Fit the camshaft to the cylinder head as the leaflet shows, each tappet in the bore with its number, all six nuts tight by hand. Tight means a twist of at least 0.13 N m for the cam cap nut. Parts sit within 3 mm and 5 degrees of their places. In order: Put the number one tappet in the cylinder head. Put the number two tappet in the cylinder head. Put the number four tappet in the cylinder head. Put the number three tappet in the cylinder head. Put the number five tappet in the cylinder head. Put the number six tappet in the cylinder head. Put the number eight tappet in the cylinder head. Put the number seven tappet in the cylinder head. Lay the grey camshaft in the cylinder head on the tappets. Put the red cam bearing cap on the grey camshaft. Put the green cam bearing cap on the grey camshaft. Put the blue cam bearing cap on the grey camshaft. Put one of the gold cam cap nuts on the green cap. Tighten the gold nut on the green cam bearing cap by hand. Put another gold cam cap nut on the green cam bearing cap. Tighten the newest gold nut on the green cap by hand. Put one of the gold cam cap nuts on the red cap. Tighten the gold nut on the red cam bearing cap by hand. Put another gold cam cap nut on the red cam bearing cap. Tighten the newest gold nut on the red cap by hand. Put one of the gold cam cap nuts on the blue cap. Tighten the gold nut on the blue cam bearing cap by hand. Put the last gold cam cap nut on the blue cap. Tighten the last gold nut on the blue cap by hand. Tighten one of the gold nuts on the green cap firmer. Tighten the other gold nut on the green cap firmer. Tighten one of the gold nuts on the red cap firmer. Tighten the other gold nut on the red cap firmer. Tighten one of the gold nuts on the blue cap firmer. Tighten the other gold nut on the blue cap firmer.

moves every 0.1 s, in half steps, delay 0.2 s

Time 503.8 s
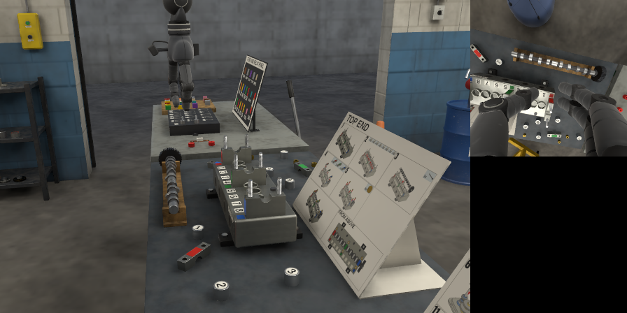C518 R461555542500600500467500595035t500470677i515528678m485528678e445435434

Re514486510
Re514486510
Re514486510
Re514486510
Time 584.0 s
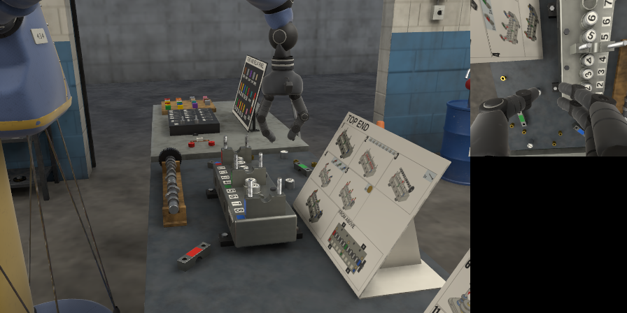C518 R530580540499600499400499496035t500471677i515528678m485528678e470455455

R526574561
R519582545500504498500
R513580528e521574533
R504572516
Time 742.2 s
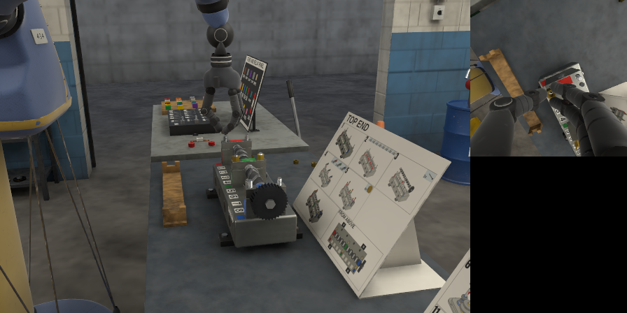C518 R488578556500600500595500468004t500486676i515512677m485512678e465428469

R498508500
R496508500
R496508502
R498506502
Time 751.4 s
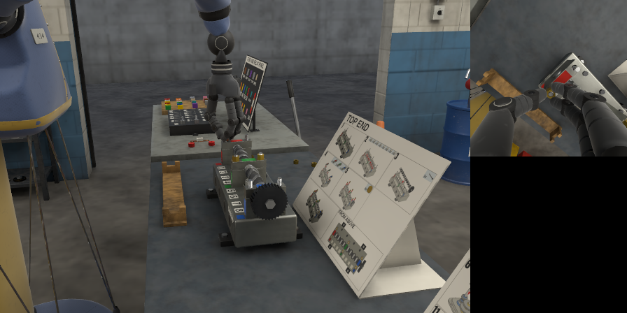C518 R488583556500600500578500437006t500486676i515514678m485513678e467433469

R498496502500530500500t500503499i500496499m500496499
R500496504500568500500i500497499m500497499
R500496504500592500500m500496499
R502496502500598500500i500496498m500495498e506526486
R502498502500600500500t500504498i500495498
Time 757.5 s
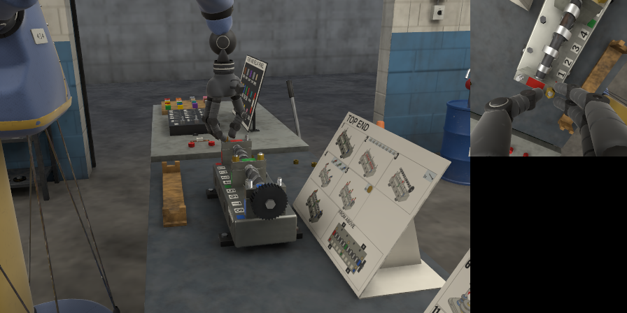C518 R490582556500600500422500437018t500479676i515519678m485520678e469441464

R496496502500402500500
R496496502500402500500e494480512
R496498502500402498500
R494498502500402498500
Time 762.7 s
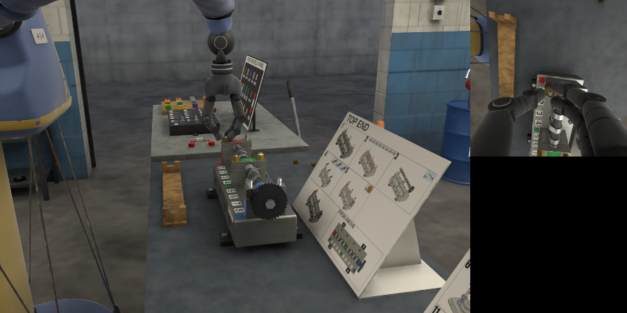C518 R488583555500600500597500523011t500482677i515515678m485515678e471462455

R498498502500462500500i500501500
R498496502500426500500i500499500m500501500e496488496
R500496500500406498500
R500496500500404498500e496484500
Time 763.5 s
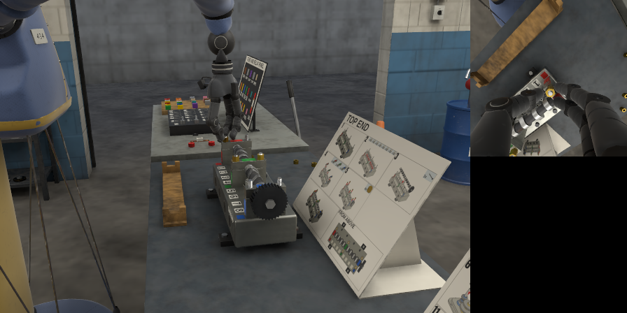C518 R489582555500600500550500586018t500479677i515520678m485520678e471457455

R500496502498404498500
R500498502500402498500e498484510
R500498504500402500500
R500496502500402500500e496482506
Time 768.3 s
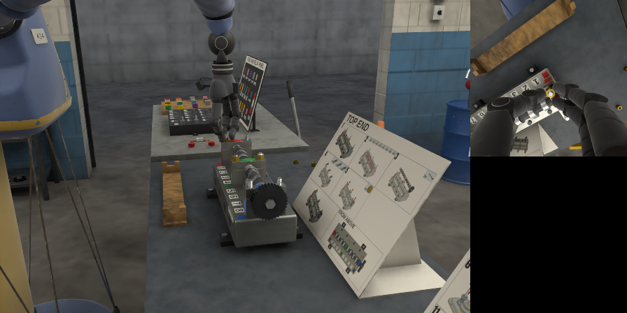C518 R489583555500600500543500590013t500482676i515517678m485518678e471459455

R498476504500498500500i500503500e496486498
R500458510500492500500e490452508
R505448528500474500500e493432530
R509454548500454500500e501444548
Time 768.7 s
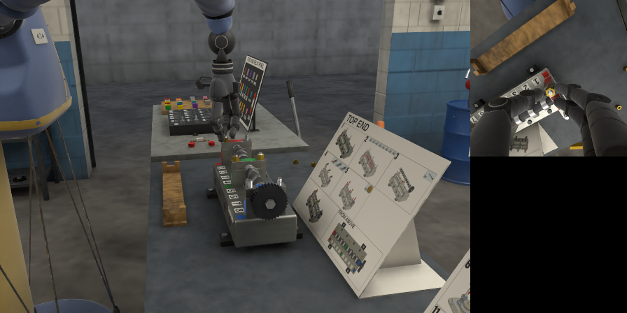C518 R489581555500600500543500590021t500478676i515521678m485522678e471458455

R516486564500438500500e516476562
R520524571498428500500e528504575
R522544575498424500500e532518581
R522546575500424498500e532536573
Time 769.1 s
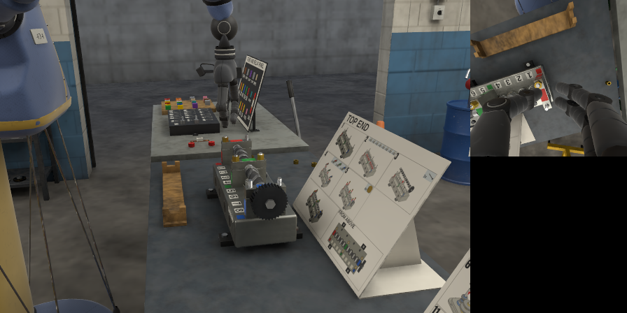C518 R491573564500600500514500599024t500477676i515522678m485523678e471446465

R520544573502426498500
R518544573502426498500
R520544575500424498500
R520546575500424498500e517518588
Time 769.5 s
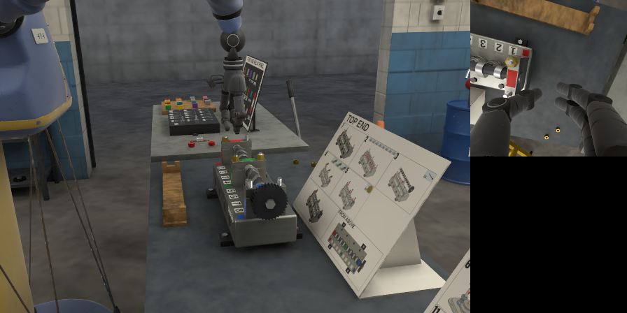C518 R496584579499600500459500591024t500477676i515522678m485523678e478452482

R520546575502424498500e511512588
R520544575502424498500
R520544573502424498500
R520546573500424498500
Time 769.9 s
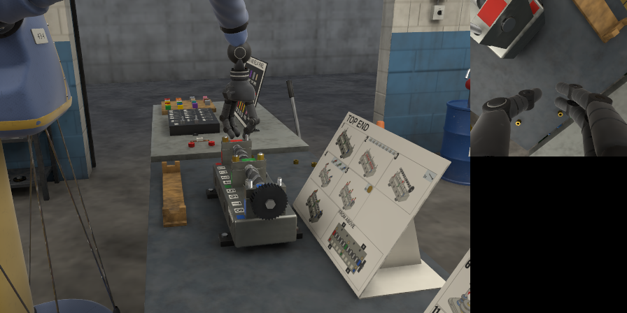C518 R501594595499600499417500556024t500477676i515523678m485523678e481455501

R520546573500426498500e501520594
R520546575502426498500e497518594
R520544571502426498500e495524588
R518542568502430498500e494532578
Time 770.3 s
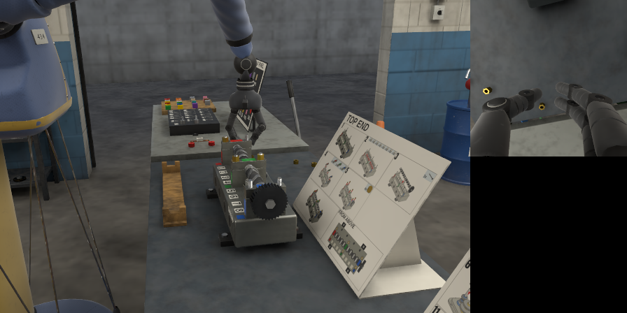C518 R506604610499600499400499503024t500477676i515523678m485523678e482458521

R516534558502442498500e498542558
R513528546502452498500e501548540
R509520534502466498500e501538528
R505512522500478498500e499524522
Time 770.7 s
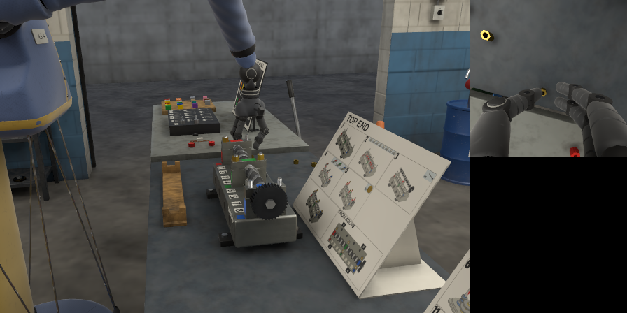C518 R510613624499600500411499455024t500477676i515523678m485523678e480464538

Re498512514
hold
R498498500500500498500
hold
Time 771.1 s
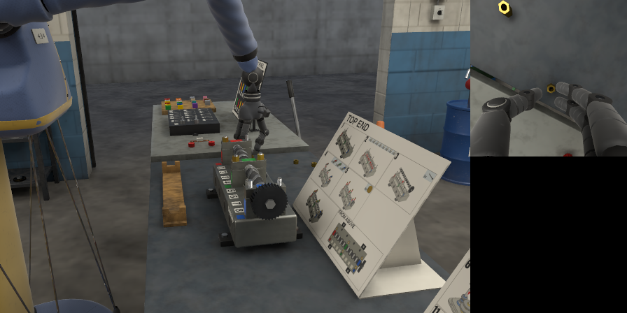C518 R512617630499600500421499439024t500477676i515523678m485523678e480468543

hold
R498502502500496500500
R498506502500490500500
R498514502500486500500
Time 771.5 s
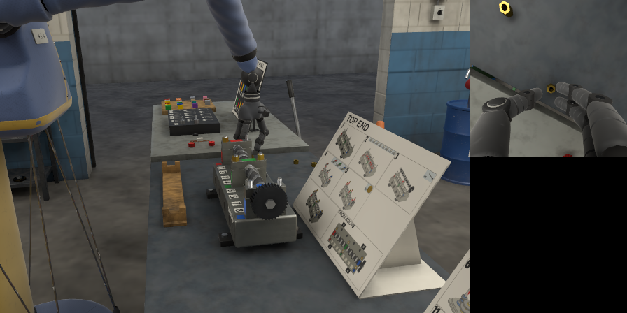C518 R512617629500600500421500439024t500477676i515523678m485523678e480468543

R498520502500486500500e504532502
R498522502500490500500e506538496
R498518500t500504500i500495500m500496500e506536494
R498508500
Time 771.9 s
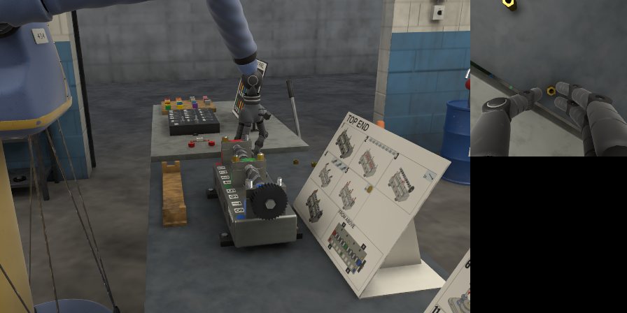C518 R512620630500600500426500433024t500477676i515523678m485523678e480471543

R496502502m500496500
Rt500504500i500495500m500495500
Ri500495500
Rt500504500m500496500
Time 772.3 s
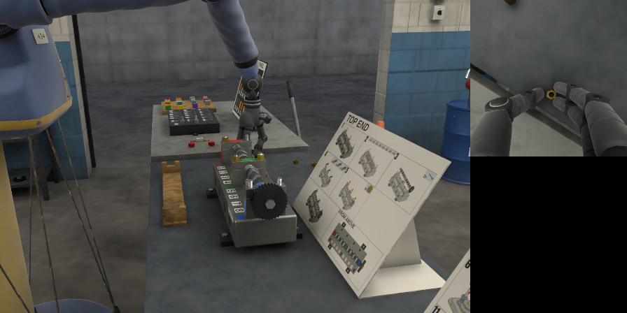C518 R512622629500600500427500431016t500480676i515518678m485519678e481475542

Rt500504500i500497500m500496500
Rt500501500m500498500
Rt500504499i500497499m500497499
Rt500506498i500495498m500495498
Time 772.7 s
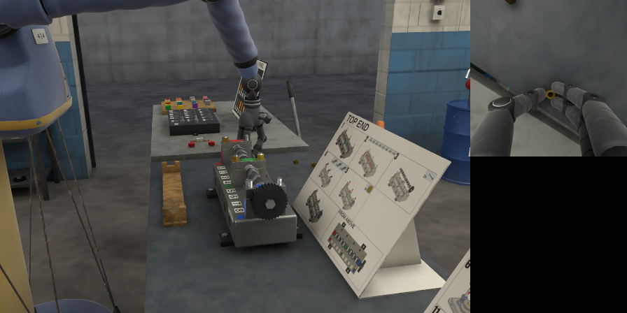C518 R512622630500600500427500431008t500484676i515514678m485515678e481475543

R498494502t500506497
R498478498500498500500t500506497i500494498m500495498
R498458492500492500500
R493440470500474498500
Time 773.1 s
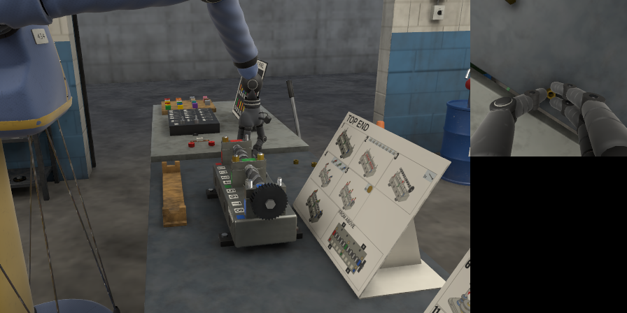C518 R512622630500600500427500431005t500486676i515513678m485513677e481474542

R490432446500456500500
R490430424500440500500e500434430
R487436412500430500500e500442418
R487438408498426500500e495442414
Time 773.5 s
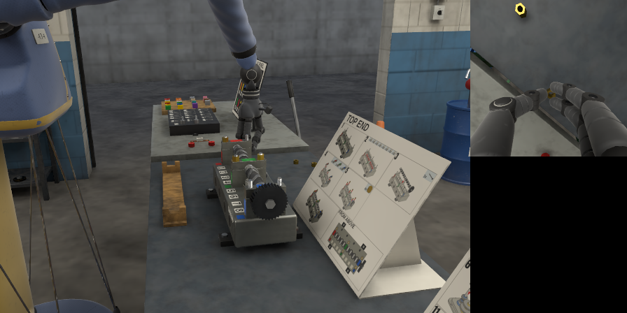C518 R511612623501600500441500419004t500486675i515512677m485513677e481463536

R487438408498426502500e495456408
R487436408498424502500e489452410
R487438408498424502500e487458406
R487436410498426500500e483458408
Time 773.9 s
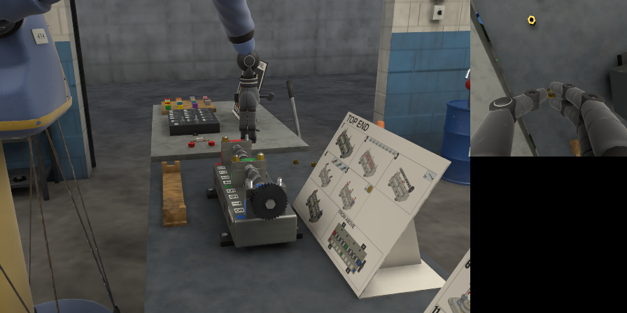C518 R509598605501600500489501401003t500486675i515512677m485513677e480450516

R487438408498426500500e477456411
R489438408498426500500e475464407
R487438410498426502500e471466411
R487440412498428502500
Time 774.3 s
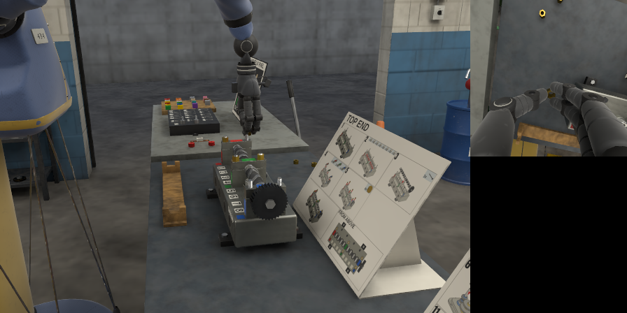C518 R507586585501600501543500410003t500486675i515512677m485513677e476439496

R490448420498434500500
R490476436498448500500
R493502454498462502500
R495520476498478502500
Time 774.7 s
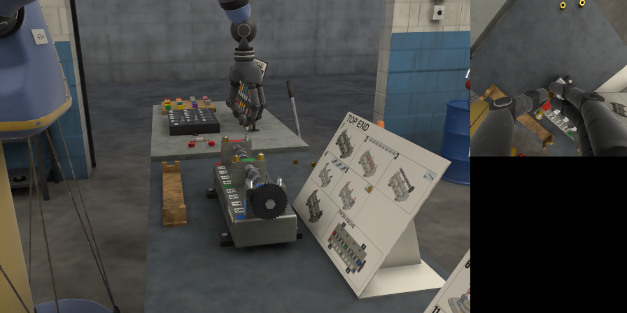C518 R505574566501600501582500443003t500486675i515512677m485513677e468429478

R500522494498492500500
R498514500
hold
hold
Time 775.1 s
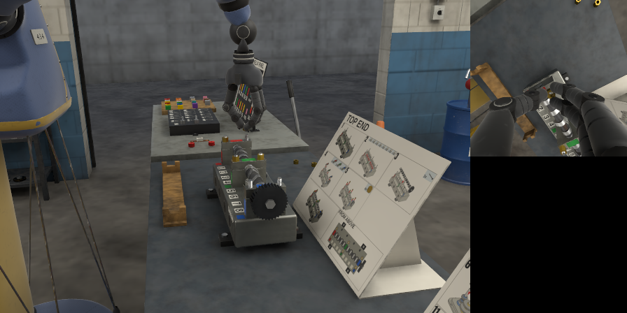C518 R504577559500600500591500459003t500486675i515512677m485513677e467430474

hold
hold
hold
R500500502
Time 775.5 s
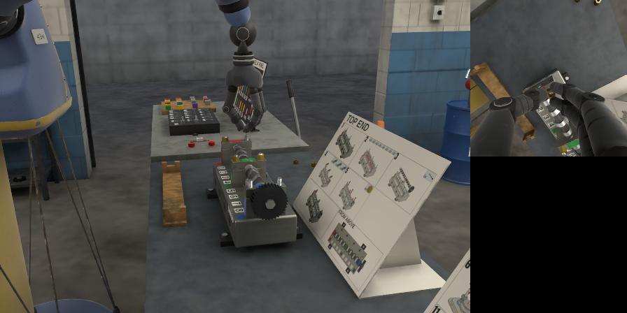C518 R504577559500600500591500459003t500486675i515512677m485513677e467430474

R502504500
R502506500
R500506500
R500508502
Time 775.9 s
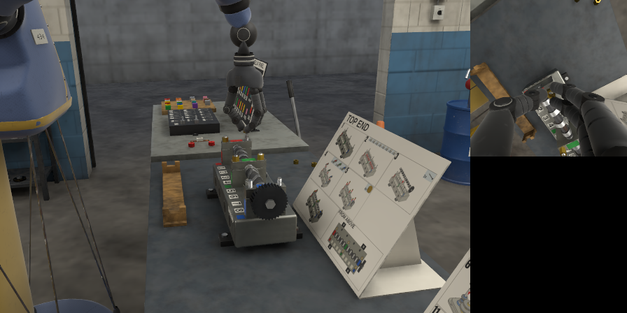C518 R504578559500600500591500459003t500486675i515512677m485513677e467430474

R498508502
R498508502
R496512502
R498496502
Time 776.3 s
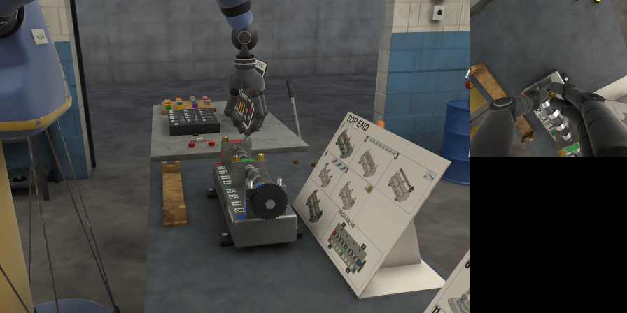C518 R505579559500600500591500459003t500487675i515512677m485513677e468431475

hold
hold
hold
hold
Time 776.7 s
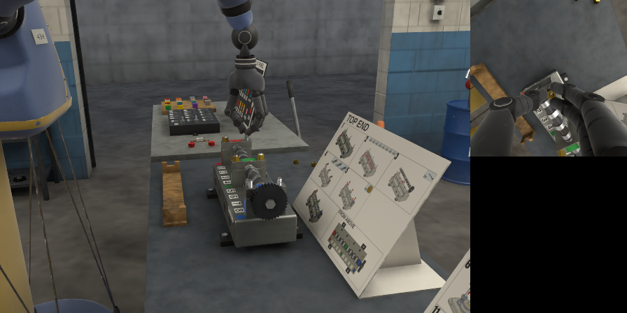C518 R505579559500600500591500459003t500487675i515512677m485513677e468431475

hold
R498502502
R498506502
R498508502
R498508502
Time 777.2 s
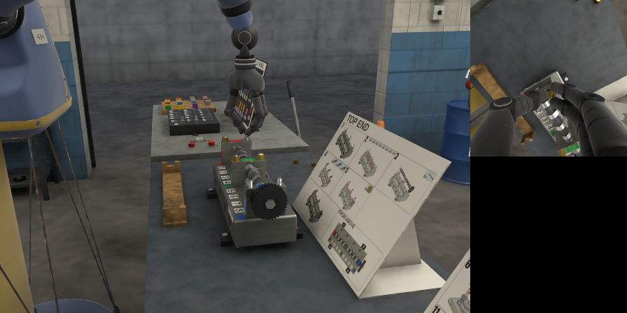C518 R505580559500600500591500459003t500487675i515512677m485513677e468432475

R498508502
R498506500
R500506500
R500506502
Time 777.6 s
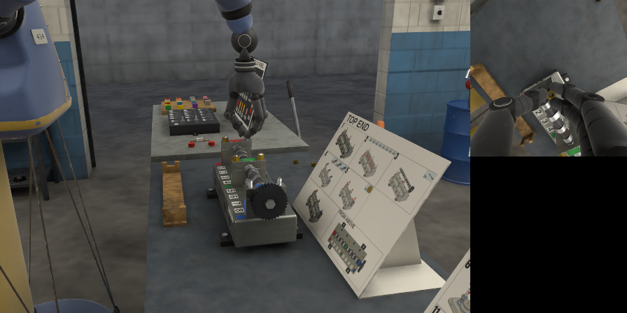C518 R505582559500600500591500459003t500486675i515511677m485513677e469433475

hold
R500500502
hold
hold
